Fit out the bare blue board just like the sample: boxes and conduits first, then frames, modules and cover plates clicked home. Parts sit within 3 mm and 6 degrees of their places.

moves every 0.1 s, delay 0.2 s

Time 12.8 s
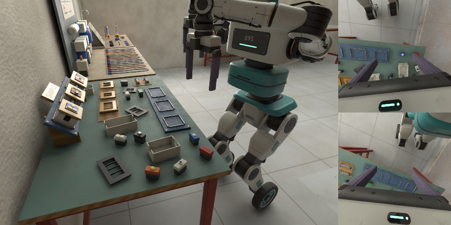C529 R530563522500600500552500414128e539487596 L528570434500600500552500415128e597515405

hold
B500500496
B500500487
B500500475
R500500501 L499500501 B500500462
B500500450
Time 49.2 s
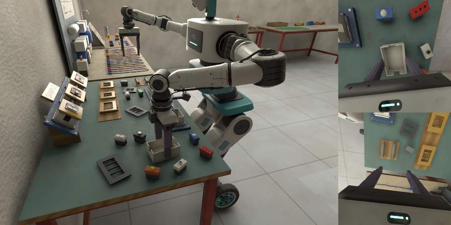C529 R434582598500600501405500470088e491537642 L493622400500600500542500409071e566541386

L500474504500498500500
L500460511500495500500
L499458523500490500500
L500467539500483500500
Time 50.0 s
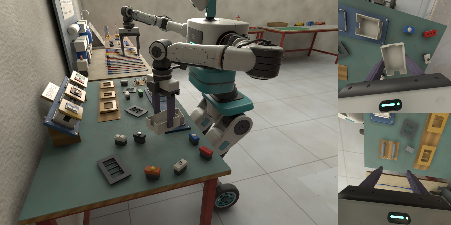C529 R434582598500600501405500470088e491537642 L493601419500600499567499426071e562536386

L500500560501473500500e461486512
Re502497501 L499500560501473500500
L499499559501473500500
L499499559501474501500
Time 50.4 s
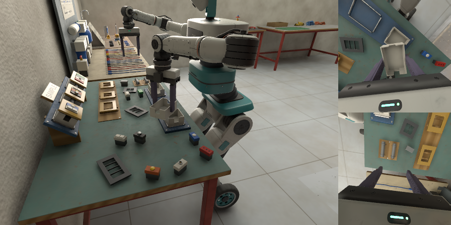C529 R434582598500600501405500470088e491538642 L493601445500600499591499458071e547530390

L499500560501474500500
L499500560501473500500e454486537
L499504556501474500500e459488539
L499512550501477501500e464495537
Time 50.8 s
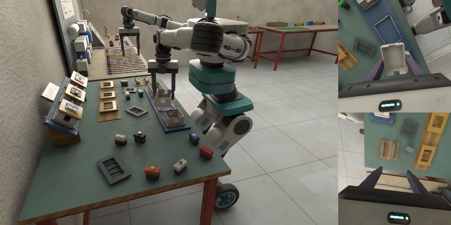C529 R434582598500600501405500470088e491537642 L493601471501600499600499496071e526524401

L499520538502483501500e472504531
L499525523502490500500
L499522511501495500500
L499516504
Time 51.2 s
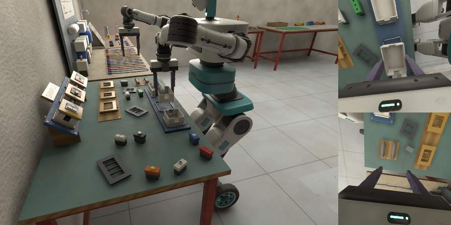C529 R434582598500600501405500470088e491536642 L493607490500600499597500525071e510521418

L499509502
hold
L500500499500499500500
hold
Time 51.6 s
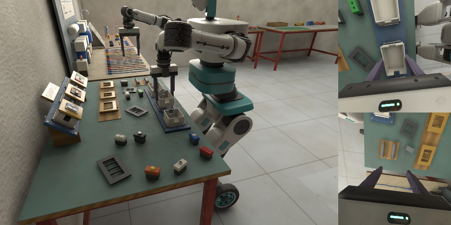C529 R434582598500600501405500470088e491536642 L492613492500600500596500528071e506525421

L500500500
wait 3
L500503500
L499506500
L499509500
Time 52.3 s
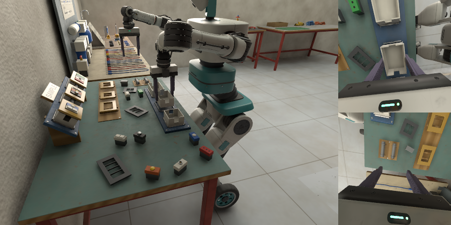C529 R434582598500600501405500470088e491536642 L492613492500600500596500529071e506525421

L500511500
L500510500
L499508500
L500504500
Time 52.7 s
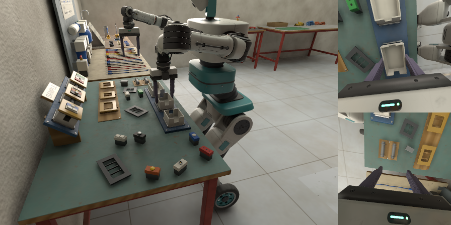C529 R434582598500600501405500470088e491536642 L492617492500600500596500529071e505527421

hold
L500501500500500500500
hold
R500501499500500500460 L500501500500500500517
R502507497500500500460
R504515493500500500460 L500500500
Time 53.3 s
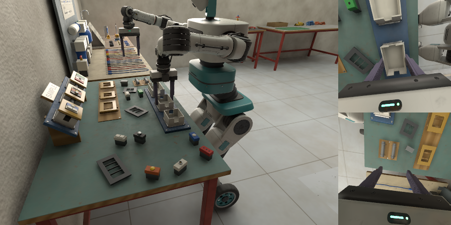C529 R434582598500600501405500470088e491536642 L492619492500600500596500529071e505529421

R508527488500501500460
R511537483500501500477 L500499500
R511541481
R511539482
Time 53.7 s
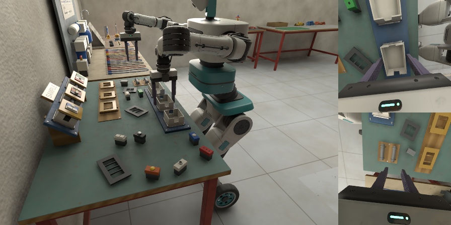C529 R437591594500600501404500471048e492538643 L492619492500600500596500529088e505529421

R510532484499500500500
R507525488 L500499500
R505517492 L500492500
R503510495 L500483498
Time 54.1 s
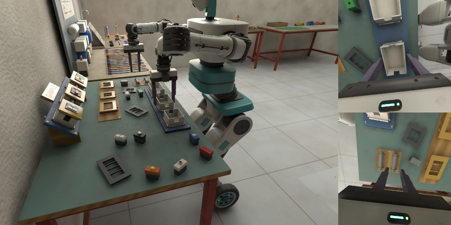C529 R441607587500600501404500471042e491542643 L492619492500600500596500529088e505528421

L500472489
L499466477
L499470462e532486469
R500500500 L498478451e539493463
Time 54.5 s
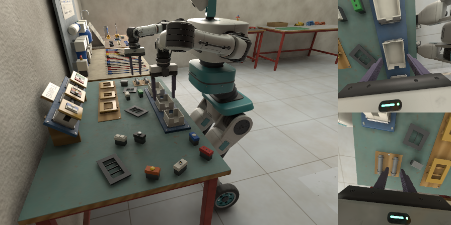C529 R442611585500600500404500471042e491543642 L492610488500600500596500529088e508525419

L498484446e543500463
L498487445
L498487445
L497487445
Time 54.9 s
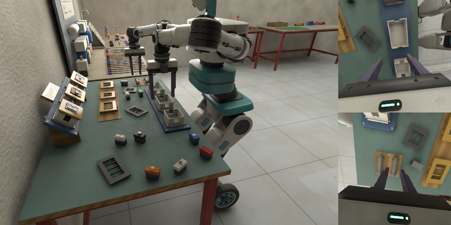C529 R442611585500600500404500471042e491543642 L491601470500600501596500529088e525522403

L497487445
L498487445e537506485
L497486444e533505489
L497486444e528506492
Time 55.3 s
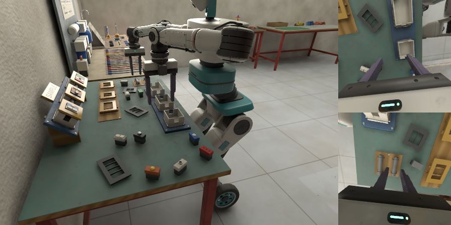C529 R442611585500600500404500471042e491544642 L490594443500600501596500529088e543526392

L497487445
L497487445
L497488448
L498489453
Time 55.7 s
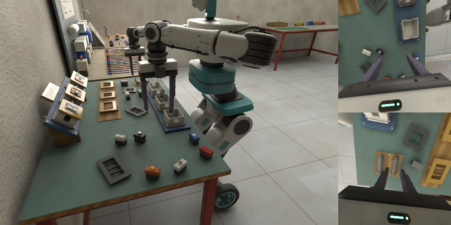C529 R442611585500600500404500471042e491544642 L489588419500600501596500529088e557529388

L498490462
L498493470
L498495480
L499497488
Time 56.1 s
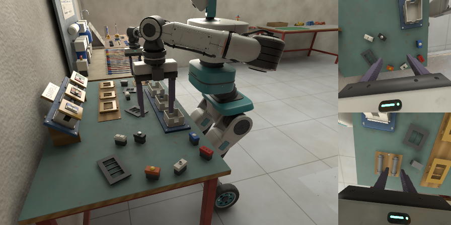C529 R442611585500600500404500471042e491544642 L489584400500600501596500529088e561531387

hold
hold
L500500500
hold
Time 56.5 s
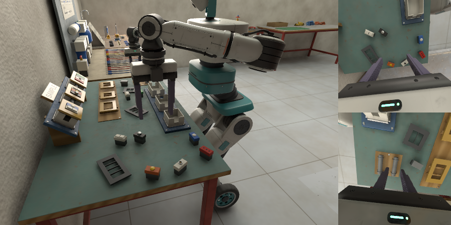C529 R442611585500600500404500471042e491544642 L488583396500600500596500529088e562531387

R500501500
R500505500
R500511499
R500517499
R500522499
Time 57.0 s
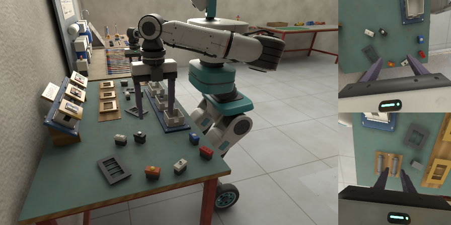C529 R442612585500600500404500471042e491544642 L488583396500600500596500529088e562531387

R501522499
R500519500
R500513500
R500508500
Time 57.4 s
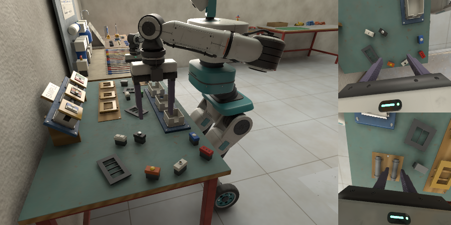C529 R442621585500600500404500471042e490546642 L488583396500600500596500529088e562531387

hold
R500501500
hold
hold
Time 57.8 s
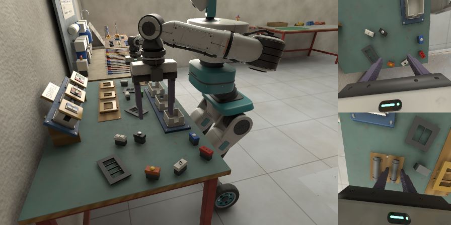C529 R442624585500600500404500471042e490547642 L488583396500600500596500529088e562531387

R500500500500500500460
R500500500500500500460
R500500500500500500460
R500500500500500500470
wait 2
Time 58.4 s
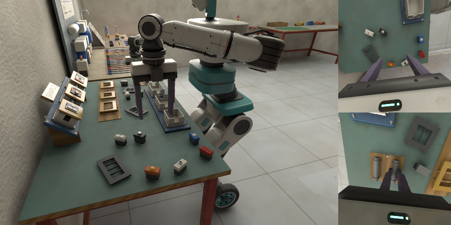C529 R442624585500600500404500471019e490547642 L488583396500600500596500529088e562531387

R500499500
R500492500e500493501
R501482498e500492500
R503470489
R507463478
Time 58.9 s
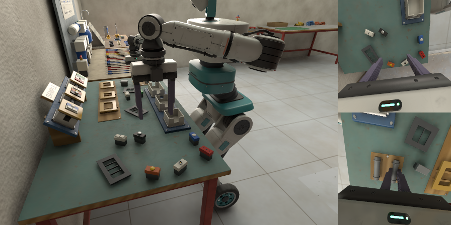C529 R442623585500600500404500471018e490546642 L488583396500600500596500529088e562531387

R511469464
R515481453
R517492447
R518497446e471496468
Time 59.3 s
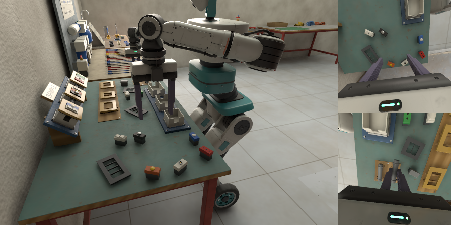C529 R445610575499600500404499471018e486543638 L488583396500600500596500529088e562531387

R522499447e473495466
R525498449e475495463
R529498451
R531498453
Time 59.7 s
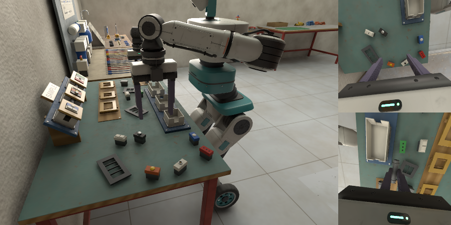C529 R454607552499600501404500471018e474541624 L488583396500600500596500529088e562531387

R535499455
R537499458
R536499461
R533500465
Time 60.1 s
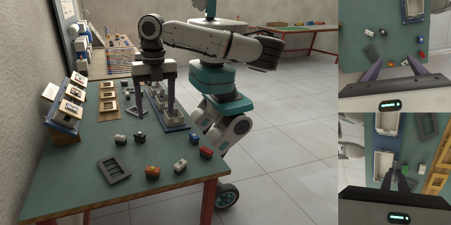C529 R470606529499600501404500471018e464540606 L488583396500600500596500529088e561531387

R527503472
R521506479
R513507487
R506507493
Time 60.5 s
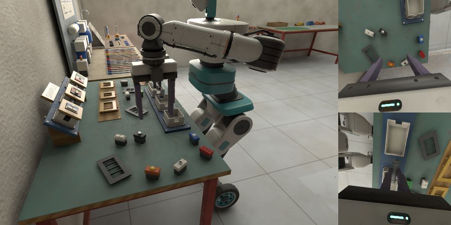C529 R483607515499600501404500471018e460540588 L488583396500600500596500529088e561531387

hold
hold
hold
hold
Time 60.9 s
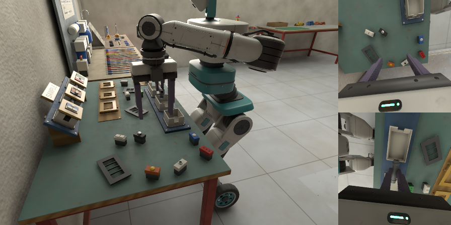C529 R486609513500600500404500471018e460541583 L488583396500600500596500529088e561531387

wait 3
R500503500
R500506500
R500509500
R500511500
R501512500
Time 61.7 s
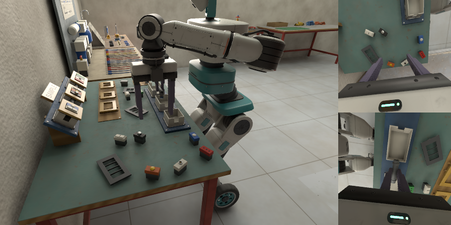C529 R486611513500600500404500471018e460542583 L488583396500600500596500529088e562531387

R501512500
R500510500e500502500
R499507500
hold
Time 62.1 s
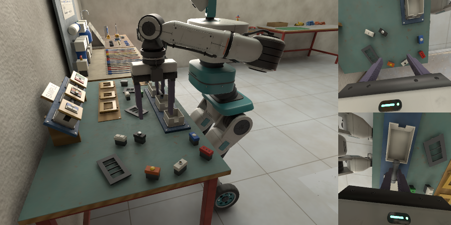C529 R486616513500600500404500471018e460545583 L488583396500600500596500529088e562531387

R500501500
hold
hold
R500500500500500499524
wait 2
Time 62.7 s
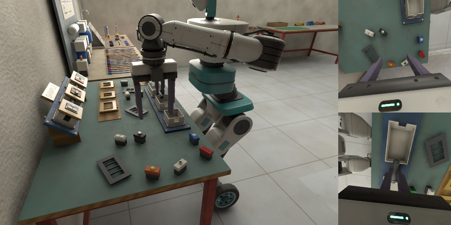C529 R486618513500600500404500471018e460545583 L488583396500600500596500529088e562531387

hold
hold
hold
hold
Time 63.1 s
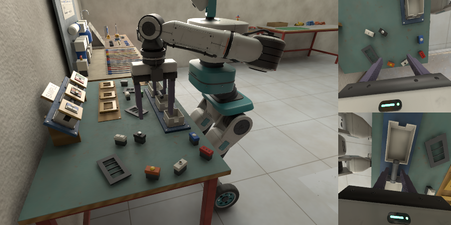C529 R486617513500600500404501471042e460545583 L488583396500600500596500529088e562531387

R500498500
R500491500
R500483501
R498469506
R495460514
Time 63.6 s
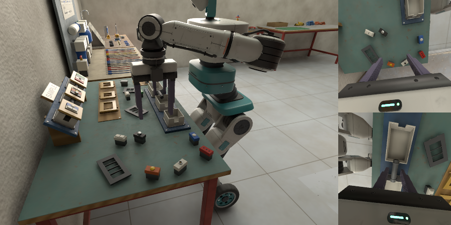C529 R485615513500600500404500471042e460544583 L488583396500600500596500529088e562531387

R489469530 L500500500
R484486544500500500500
R482500551
R482509552
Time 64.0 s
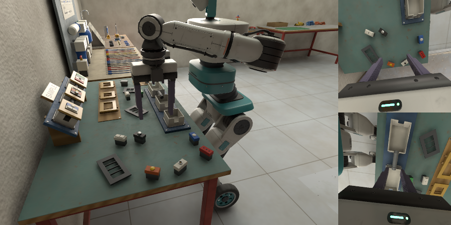C529 R482602522500600500404500471042e461537592 L488583396500600500596500529088e562531387

R481513552
R481513553e530507552
R482512553e535504550
R482512552e537505545
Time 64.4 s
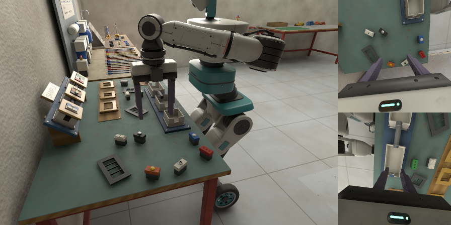C529 R474605545500600499404500471042e469541618 L488583396500600500596500529088e562531387

R481512551e538505539
R481512551
R483512549
R485511544
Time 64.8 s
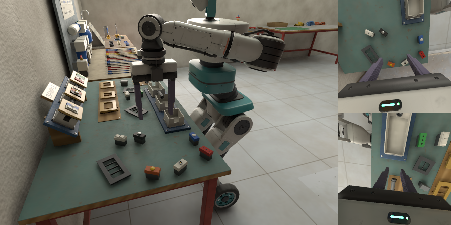C529 R465610568500600499404500471042e486543638 L488583396500600500596500529088e562531387

R487508536
R490506528
R493504519
R495503511
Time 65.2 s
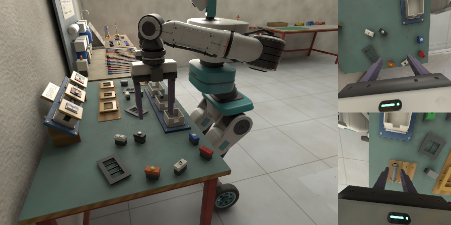C529 R459615586500600499404500471042e500544648 L488583396500600500596500529088e562531387

R498501505
hold
hold
hold
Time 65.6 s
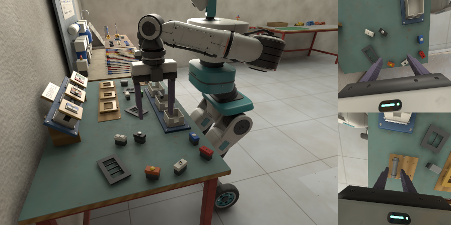C529 R458616590500600500404500471042e503544650 L488583396500600500596500529088e562531387

hold
R500506499
R500512498
R500517499
R500518499
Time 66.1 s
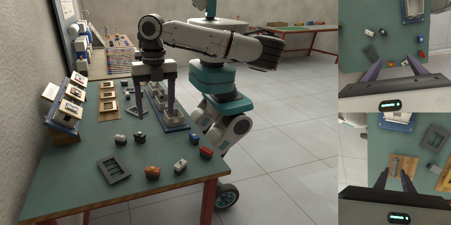C529 R458617590500600500404500471042e503544649 L488583396500600500596500529088e562531387

R500514500
R501508500
R500504500
R500501500
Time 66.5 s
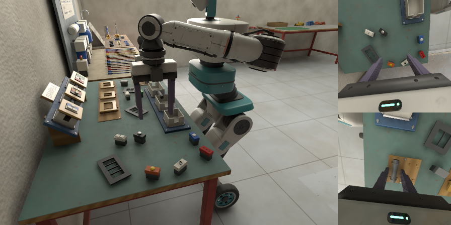C529 R458624589500600500404500471042e502546649 L488583396500600500596500529088e562531387

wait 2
R500500500500500500460
R500500500500500500460
R500500500500500500460
R500500500500500500466
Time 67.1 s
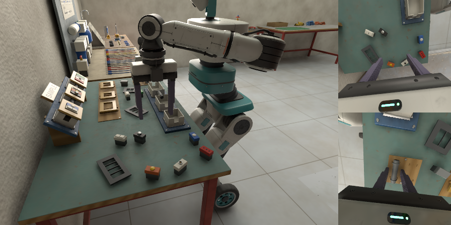C529 R458625589500600500404500471042e502546649 L488583396500600500596500529088e562531387

hold
hold
R500499500
R500492500
R500481498
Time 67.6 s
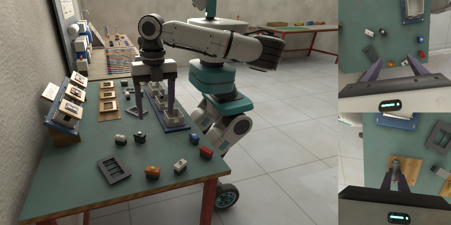C529 R458625589500600500404500471018e502546649 L488583396500600500596500529088e562531387

R502467492
R506458483
R511463468
R515475455e467492480 Le500501500
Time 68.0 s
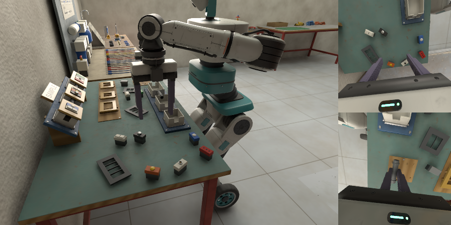C529 R458616588500600500404500471018e502545649 L488583396500600500596500529088e562531387

R518489447e460493472
R519497444500500500500e458496467
R519501443e458498461
R519501444e460497454
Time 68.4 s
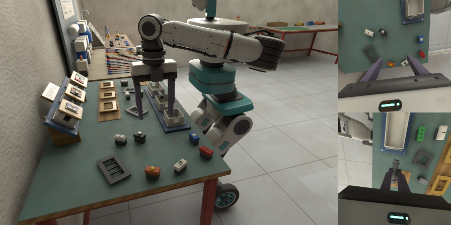C529 R465605567500600501404500471018e489542641 L488583396500600500596500529088e562531387

R519501444e463496448
R519501443e467497445
R519501443e472499441
R519500444e478499441
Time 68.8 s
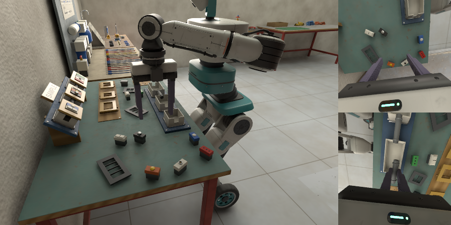C529 R473605546500600501404500471018e471540620 L488583396500600500596500529088e562531387

R519500444e484499440
R519501443e490497438
R519501443
R519500444
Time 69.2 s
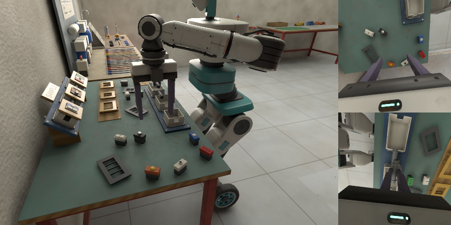C529 R482605518500600501404500471018e461539593 L488583396500600500596500529088e562531387

R519500444
R518501444
R517502447
R515503452
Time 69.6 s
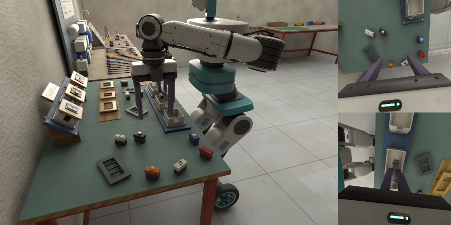C529 R491606493500600501404500471018e461538565 L488583396500600500596500529088e561531387

R512505461
R509506470
R505507482
R502507492
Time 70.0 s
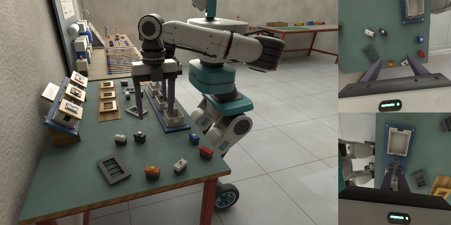C529 R497607474500600501404500471018e468539545 L488583396500600500596500529088e561531387

R500505497
hold
hold
hold
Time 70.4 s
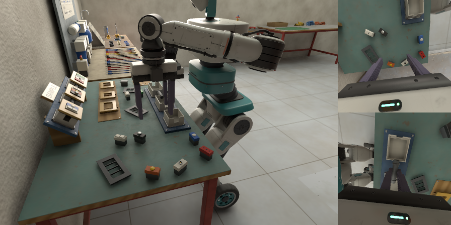C529 R498610471500600500404500471018e471541540 L488583396500600500596500529088e561531387

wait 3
R501502500
R501505500
R501509500
R500512500
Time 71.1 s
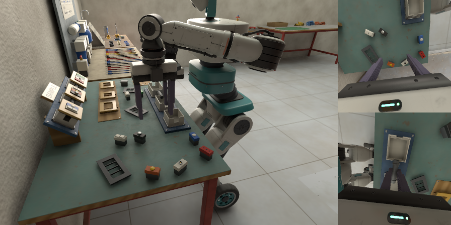C529 R498610471500600500404500471018e470541540 L488583396500600500596500529088e562531387

R500512500
R500512500
R500510500
R500507500
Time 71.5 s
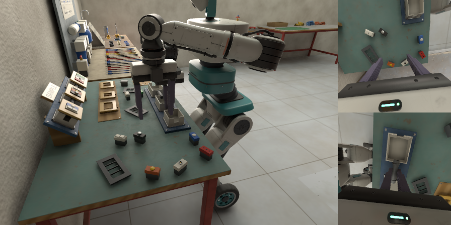C529 R499615471500600500404500471018e471543540 L488583396500600500596500529088e562531387

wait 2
R499501500500500500540
R500500500500500500540
R500500500500500500540
R500500500500500500540
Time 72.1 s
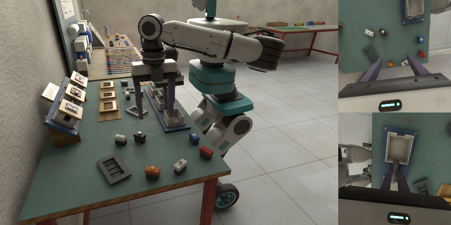C529 R499618471500600500404500471018e471545540 L488583396500600500596500529088e562531387

R500500500500500500540
R500500500500500500540
R500500500500500500538
hold
